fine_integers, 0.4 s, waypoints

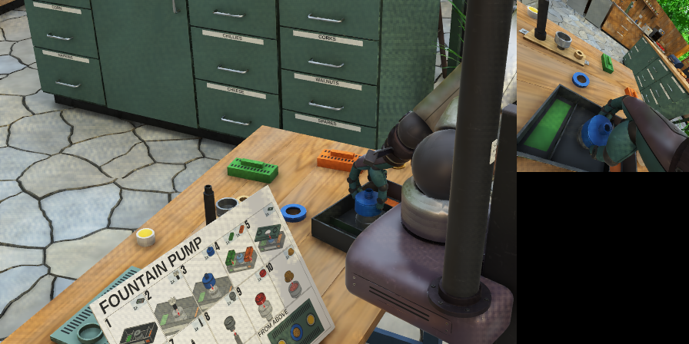R 386 -243 70, 0 0 -100, 99 -16 0, 51, tips 15 13 124, 24 79 125, 6 79 125, -9 33 67, -19 35 61. Base. Camera -493 985 1017, 61 -61 -50, -73 -68 -4
38564,-24272,7029,-23896,-20371,-64,5130,1463,1291,12415,2390,7899,12532,648,7943,12482,-905,3335,6715,-1893,3494,6077,0,0,0

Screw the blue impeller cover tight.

38497,-24272,6794,-30706,-6709,-53,3630,1826,5062,11413,2180,6114,12216,605,6249,12096,-941,3296,6679,-1758,3531,6098,6,-2,-1
